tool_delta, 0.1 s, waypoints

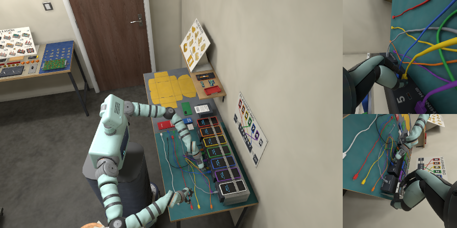R 70 1410 596, 55 82 -17, 30 0 95, 11, tips 15 23 91, 14 56 92, 6 37 63. L 192 1588 893, 57 81 10, -10 -5 99, 5, tips 13 -27 105, 13 -51 105, 5 -38 53. Base. Camera 1635, -3 75 67, 100 3 0

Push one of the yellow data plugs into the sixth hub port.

R500501500500500501499t500500500i501499500m500500500 L498499501500499500495t501490497i501509497m500500501
